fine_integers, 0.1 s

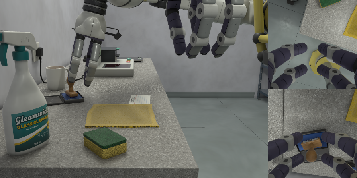R 864 -18 88, 24 4 -97, -20 98 -1, 42, tips 29 -34 234, 29 34 235, -29 34 234, -29 -34 234. L 534 416 242, 0 0 -100, 29 -96 0, 24, tips 29 25 235, 29 -25 235, -29 -25 235, -29 25 235. Camera 677 996 291, -1 -97 -24, -100 1 0
86387,-1817,8808,-2975,28764,227,4209,2948,-3412,23449,2948,3357,23474,-2948,3417,23444,-2948,-3412,23450,53352,41587,24200,-31062,-4611,8,2378,2948,2472,23461,2948,-2466,23468,-2948,-2466,23469,-2948,2464,23475

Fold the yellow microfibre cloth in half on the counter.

85637,-1889,11298,-5030,28691,259,4259,2948,-3517,23411,2948,3331,23479,-2948,3388,23415,-2948,-3455,23442,55134,39755,22500,-30694,-6630,9,2335,2948,2438,23501,2948,-2446,23487,-2948,-2446,23487,-2948,2506,23489
